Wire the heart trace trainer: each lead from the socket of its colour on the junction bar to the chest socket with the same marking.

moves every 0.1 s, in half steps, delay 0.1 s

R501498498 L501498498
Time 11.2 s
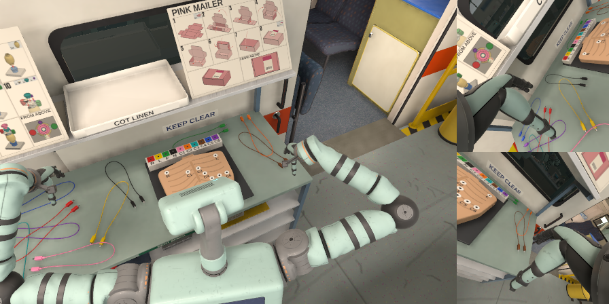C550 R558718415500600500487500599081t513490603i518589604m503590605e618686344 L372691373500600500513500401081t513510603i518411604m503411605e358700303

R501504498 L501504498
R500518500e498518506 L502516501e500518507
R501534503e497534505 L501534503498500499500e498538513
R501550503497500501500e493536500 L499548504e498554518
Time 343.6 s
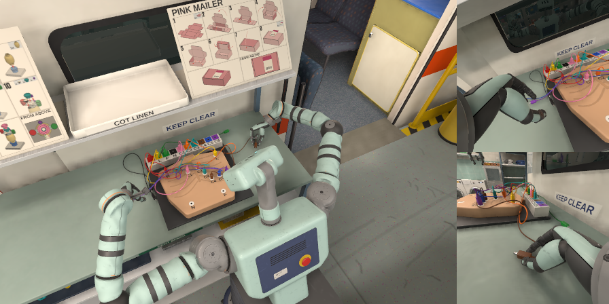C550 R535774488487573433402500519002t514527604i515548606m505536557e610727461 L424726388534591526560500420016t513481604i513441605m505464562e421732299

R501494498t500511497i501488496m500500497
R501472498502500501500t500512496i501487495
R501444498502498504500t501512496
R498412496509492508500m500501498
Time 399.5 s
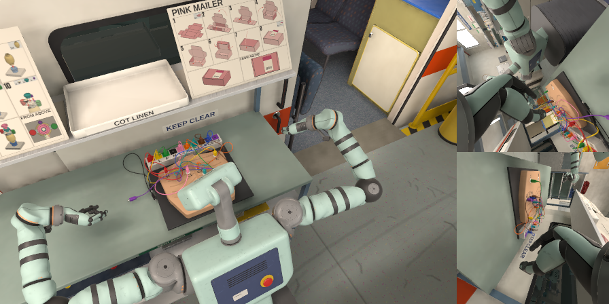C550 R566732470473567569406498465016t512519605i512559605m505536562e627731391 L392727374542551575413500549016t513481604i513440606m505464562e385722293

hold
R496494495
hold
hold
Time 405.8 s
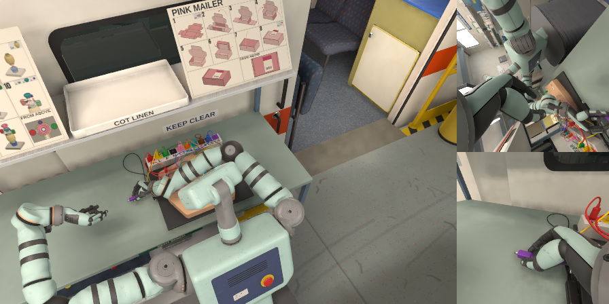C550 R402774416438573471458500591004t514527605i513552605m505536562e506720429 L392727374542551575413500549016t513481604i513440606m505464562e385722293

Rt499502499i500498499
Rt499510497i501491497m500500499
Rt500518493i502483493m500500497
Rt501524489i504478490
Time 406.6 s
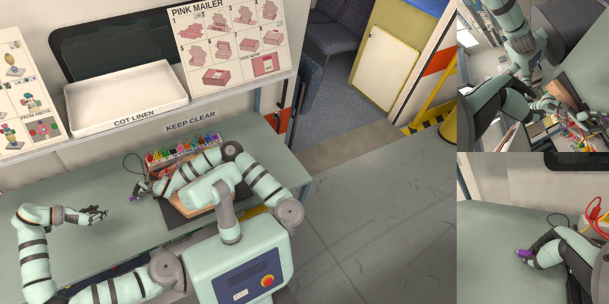C550 R402774416438573471458500591000t514531604i513550605m505537559e506720429 L392727374542551575413500549016t513481604i513440606m505464562e385722293

R503494499t502524489i504476488
R502472501501498503500t502526488i504474487m500500497
R502444504502496504500t502523490i504476489
R504412512509490511500t501516494i503484494m500500498e524464504
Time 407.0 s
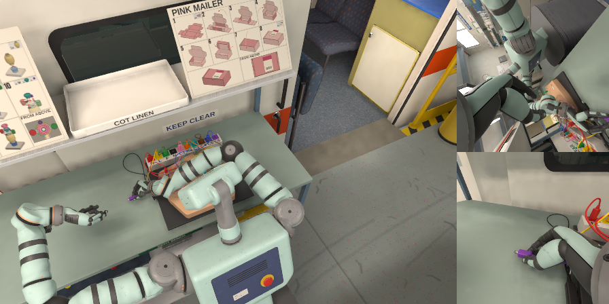C550 R401772416438573471457500590000t514531604i513550605m505537556e507719429 L392727374542551575413500549016t513481604i513440606m505464562e385722293

R507390522515482517500t501512496i502488496m500501498e535462512
R514394533523476523500e548476525
R520410542530470527500t501514495i501486494
R529432551535470526500t501517493i502483493
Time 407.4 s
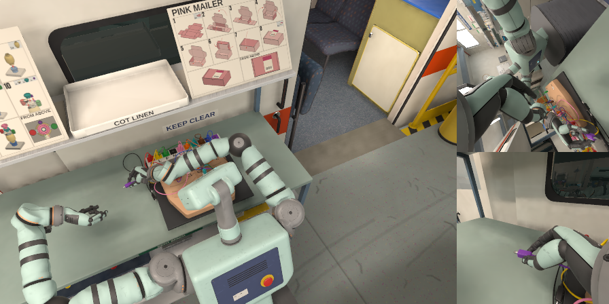C550 R403749422432568471446480582001t514530605i513550605m506538553e518711434 L392727374542551575413500549016t513481604i513440606m505464562e385722293

R536452553538470526500t502520492i504481492
R546470553542472524500t502522490i504478490
R554480556544474520500t503525489i505476489
R560488555545476516500t503527487i505474487
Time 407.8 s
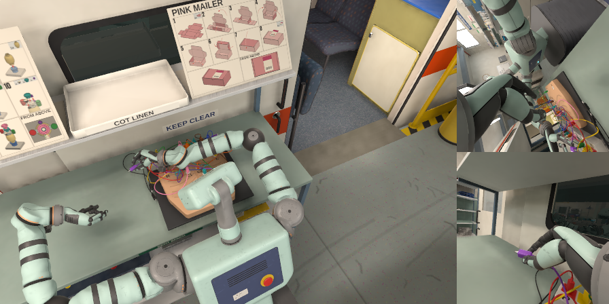C550 R411739434426563476437448557001t514531604i513550605m506538553e533718444 L392727374542551575413500549016t513481604i513440606m505464562e385722293

R564492555547476512500
R569492556548478511500
R572490558548480508500
R575488558548480504500
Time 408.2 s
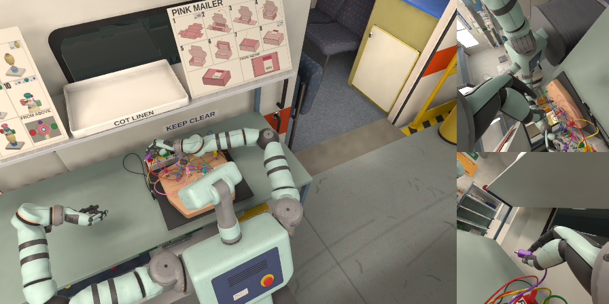C550 R423738445424563485435429528000t514531604i514550605m506538553e545724448 L392727374542551575413500549016t513481604i513440606m505464562e385722292

R576486559550482500500
R579490558553484497500
R581494559552484494500e553502497
R583496559550484490500e547500495
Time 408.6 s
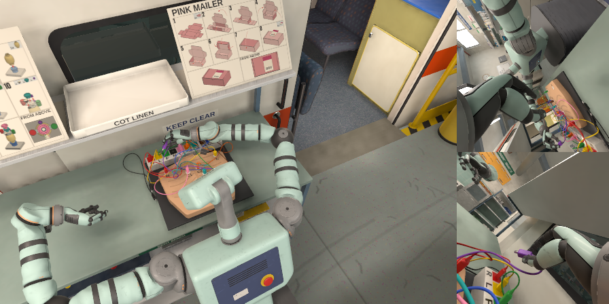C550 R439736459425566500435425490000t514531604i514550605m506538553e559724448 L392727374542551575413500549016t513481604i513440606m505464562e385722292

R583500559549486487500
R585500557549488485500
R586504555548488482500
R585506553547490476500
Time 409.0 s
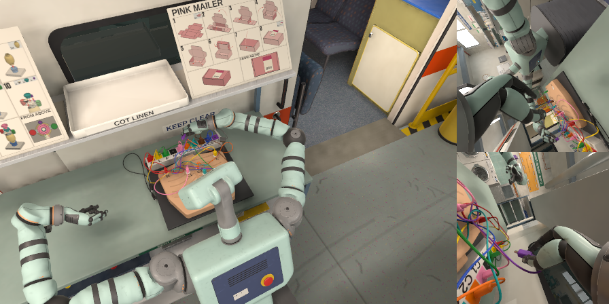C550 R460737474431569521431445453000t514531604i514550605m506538553e572722446 L392727374542551575413500549016t513481604i513440606m505464562e385722293

R585510553547490474500
R586514548545492470500
R583522541540492469500
R565540532531494472500
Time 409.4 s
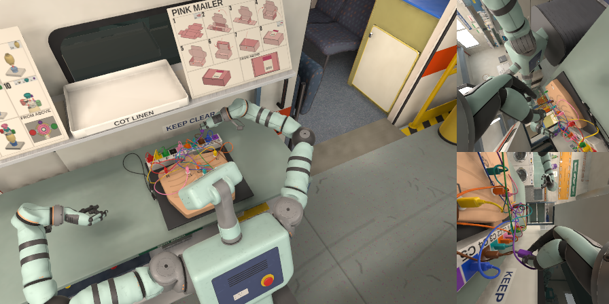C550 R476740485441571539428475435000t514531604i514550605m506538553e578718443 L392727374542551575413500549016t513481604i513440606m505464562e385722293

R544556520521498480500
R525548510511500488500
R511528502t501521491i503479491
R503510499501500498500t501518493i503482493
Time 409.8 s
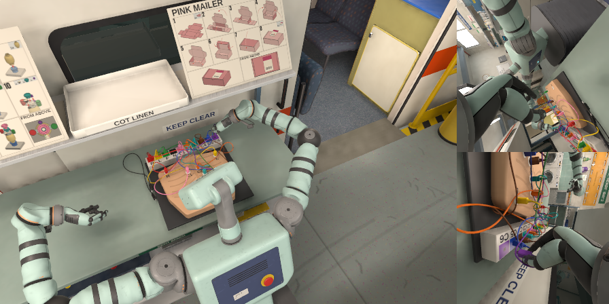C550 R487750490450571549428497431000t514531604i514550605m506538553e582719442 L392727374542551575413500549016t513481604i513440606m505464562e385722293

R501500498t500513495i501487495
hold
hold
hold
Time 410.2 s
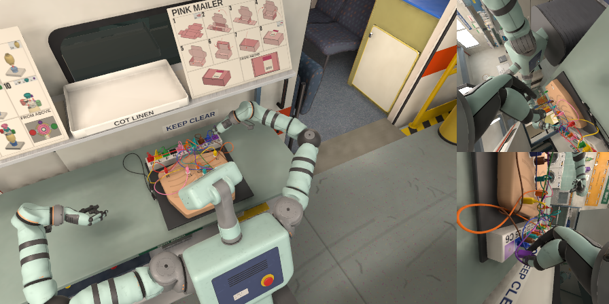C550 R487752491451572550428498431001t513531604i514551605m506538553e582719442 L392727374542551575413500549016t513481604i513440606m505464562e385722293

hold
R502498497498500503500
R501500498496500507500
R503500499
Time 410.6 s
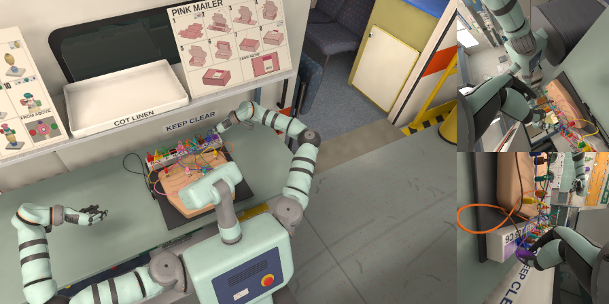C550 R487752490450572549428497431001t513531604i513551605m506538553e582720442 L392727374542551575413500549016t513481604i513440606m505464562e385722293

R503498499499500502500
hold
hold
hold
R502502497
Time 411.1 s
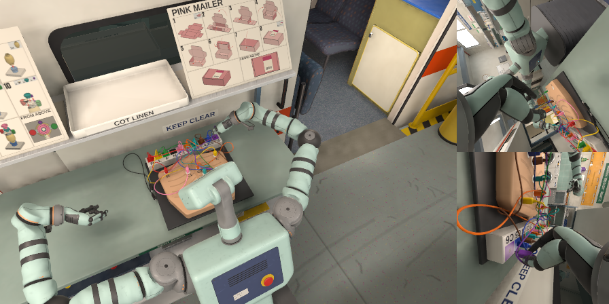C550 R487753491449571548428494431001t513531604i513551605m506538553e582721442 L392727374542551575413500549016t513481604i513440606m505464562e385722293

R502506497
R502506497
R501506498
R501506498498500499500
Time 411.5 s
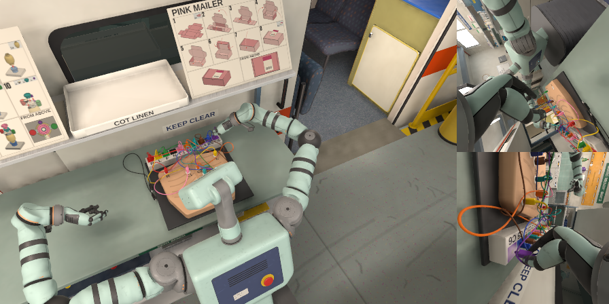C550 R487755490449571548428494431001t513531604i513551605m506538553e583721442 L392727374542551575413500549016t513481604i513440606m505464562e385722293

R501506498
R502506497
R502506497
R503506499t502516494i503483494
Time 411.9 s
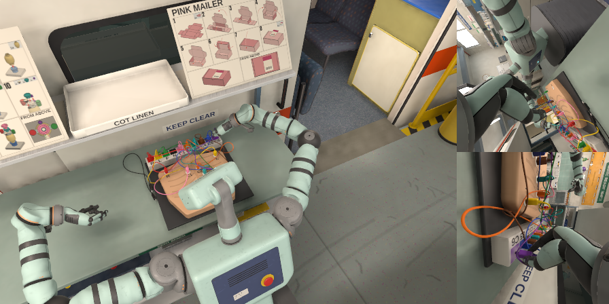C550 R487756490449572547428494431001t512531604i513551605m506538553e582722442 L392727374542551575413500549016t513481604i513440606m505464562e385722293

Rt503518493i504481492
Rt503521492i504478491
Rt504523490i503475489
Rt505524488i497474487
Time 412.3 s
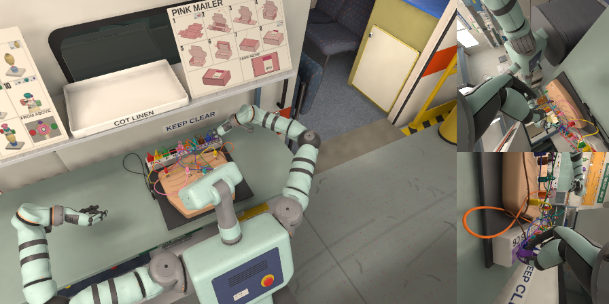C550 R487757490449572547428494431000t509533604i516551606m506538553e582722443 L392727374542551575413500549016t513481604i513440606m505464562e385722293

R503496499t507526487i502472485
R501484498
R501474498
R502476497t507522490i503475488
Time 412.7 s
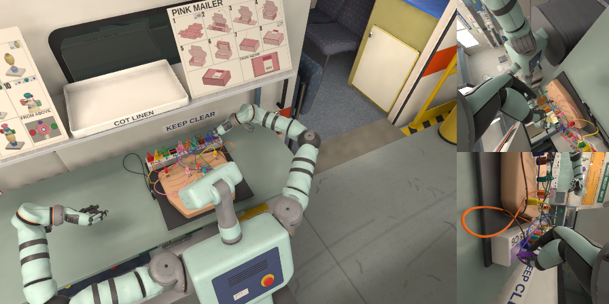C550 R487755490449572547428494431000t508533603i514550606m506538553e582722442 L392727374542551575413500549016t513481604i513440606m505464562e385722293

R502482497t507515494i502483493
Rt507511496i501486495
hold
hold
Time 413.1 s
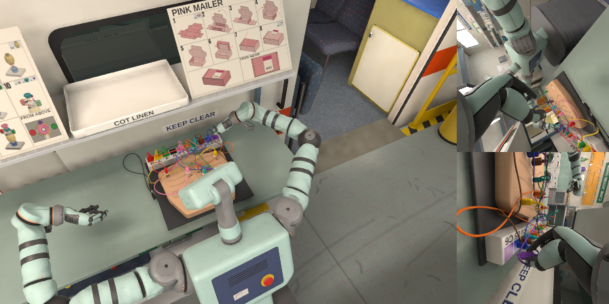C550 R487753490449572547428494431000t507532604i515550606m506538553e582720442 L392727374542551575413500549016t513481604i513440606m505464562e385722293

hold
hold
R503500499493500496500
R504504501487500491500
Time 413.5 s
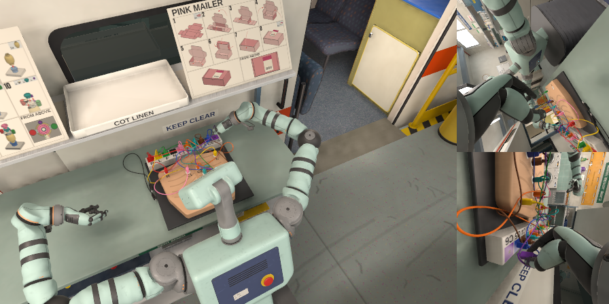C550 R487753490450574546428494431001t509531604i514551606m506538553e582720442 L392727374542551575413500549016t513481604i513440606m505464562e385722293

R503504499489500495500
hold
hold
R504496498
hold
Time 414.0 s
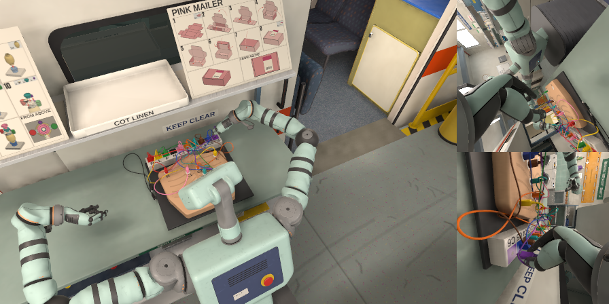C550 R487754490452577542428492432001t509531604i514551606m506538553e580720443 L392727374542551575413500549016t513481604i513440606m505464562e385722293

hold
R501500498499500497500
R501504498
R501506498
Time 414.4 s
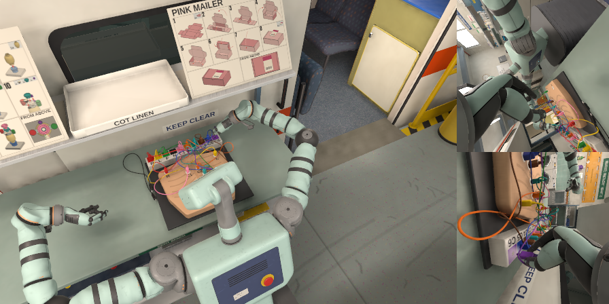C550 R488754490453578542427493432001t509531604i514551606m506538553e580720443 L392727374542551575413500549016t513481604i513440606m505464562e385722293

R501506498
R501506498
R501506498
R503506499
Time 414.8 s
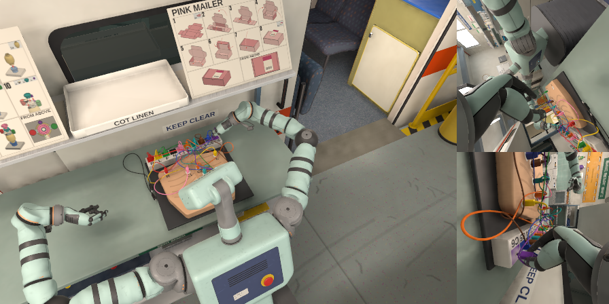C550 R487756490453578542427493432001t509531604i514551606m506538553e580721443 L392727374542551575413500549016t513481604i513440606m505464562e385722293

R504506498
R501506498t505515495i502484494
R501504498498500499500t506517494i503482493
Rt506520492i503479491
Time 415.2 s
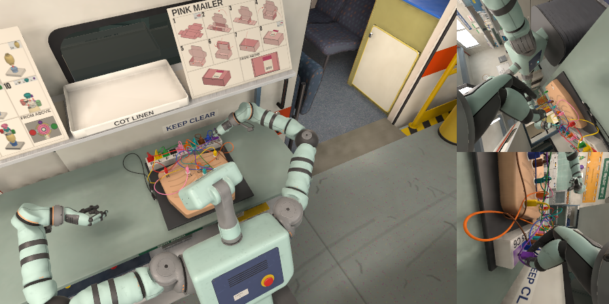C550 R487757490453578542427493432000t508531604i513551606m506538553e580721443 L392727374542551575413500549016t513481604i513440606m505464562e385722293

Rt507522491i504477489
R502502501t508524489i502474487
Rt508523489
R505500503
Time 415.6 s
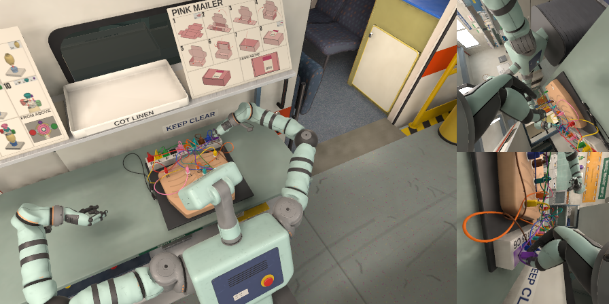C550 R487757490453578541428493431000t507533603i514551606m506538553e580722443 L392727374542551575413500549016t513481604i513440606m505464562e385722293

R505502503t509523490
R505504503i505475488
R505506503t508522490
R505508503i505476489
